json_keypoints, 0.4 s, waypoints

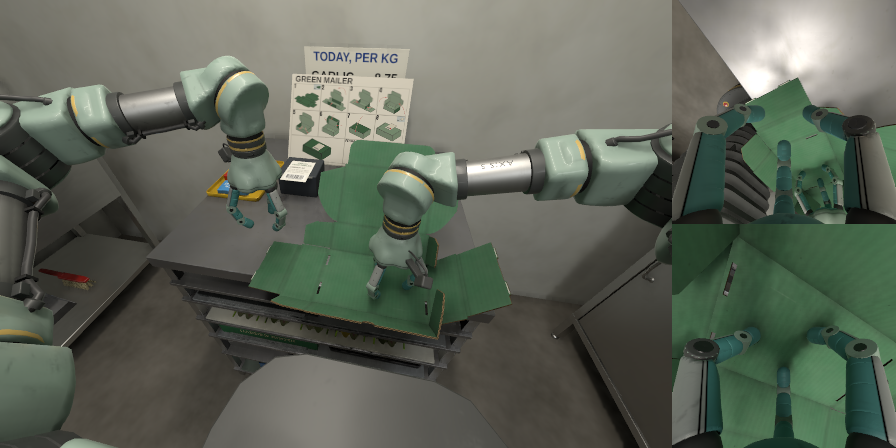R 434 -26 867, 0 0 -100, 2 100 0, 60, tips 0 -39 146, 33 19 146, -32 18 146. L 469 241 966, 0 0 -100, 100 3 0, 49, tips 0 33 147, 28 -17 146, -28 -16 147. Base. Head 11 41. Camera 106 18 1303, 73 15 -66, 20 -98 0
{"right": {"points": [434.0, -26.3, 987.2, 433.4, -65.6, 867.0, 434.9, 14.1, 867.3], "thumb": [0.0, -38.6, 146.4], "index": [33.0, 18.8, 146.1], "middle": [-32.3, 18.0, 146.2]}, "left": {"points": [468.7, 241.4, 1085.9, 503.5, 242.1, 966.0, 434.0, 240.3, 965.9], "thumb": [0.0, 32.9, 146.9], "index": [28.4, -16.8, 146.5], "middle": [-28.1, -16.0, 146.7]}, "base": [0.0, 0.0, 0.000], "head": [0.200, 0.722]}

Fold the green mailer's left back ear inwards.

{"right": {"points": [433.4, -26.5, 975.5, 432.5, -67.1, 855.5, 434.1, 14.3, 855.5], "thumb": [0.0, -36.6, 147.3], "index": [33.0, 19.9, 149.0], "middle": [-34.4, 22.1, 147.9]}, "left": {"points": [470.0, 241.2, 1085.7, 506.8, 241.8, 965.6, 433.0, 239.9, 965.7], "thumb": [0.0, 60.2, 148.0], "index": [19.1, -11.1, 148.5], "middle": [-18.0, -10.3, 148.8]}, "base": [-0.1, 0.0, 0.000]}
